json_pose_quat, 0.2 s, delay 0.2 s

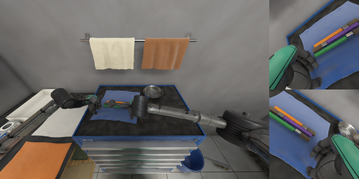R 413 14 159, 2 12 -99, 100 -6 1, 21, tips 14 29 124, 21 65 125, 4 65 125, -13 65 122, -27 68 109. L 444 219 162, 0 -9 -100, -100 9 -1, 21, tips 15 -29 124, 21 -65 125, 4 -64 126, -13 -66 122, -28 -67 109. Base. Head 0 36. Camera 100 0 580, 79 0 -61, 0 -100 0
{"right": {"position": [0.413, 0.014, 0.159], "rotation": [0.037, -0.727, -0.684, -0.046], "gripper": 0.021, "thumb": [0.014, 0.029, 0.124], "index": [0.021, 0.065, 0.125], "middle": [0.004, 0.065, 0.125], "ring": [-0.013, 0.065, 0.122], "little": [-0.027, 0.068, 0.109]}, "left": {"position": [0.444, 0.219, 0.162], "rotation": [0.030, 0.675, -0.737, 0.033], "gripper": 0.021, "thumb": [0.015, -0.029, 0.124], "index": [0.021, -0.065, 0.125], "middle": [0.004, -0.064, 0.126], "ring": [-0.013, -0.066, 0.122], "little": [-0.028, -0.067, 0.109]}, "base": [0.000, 0.000, 0.000], "head": [-0.001, 0.629]}

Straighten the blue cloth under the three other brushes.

{"right": {"position": [0.409, 0.022, 0.157], "rotation": [0.028, -0.727, -0.685, -0.037], "thumb": [0.015, 0.029, 0.124]}, "left": {"position": [0.432, 0.226, 0.156]}, "head": [-0.003, 0.629]}
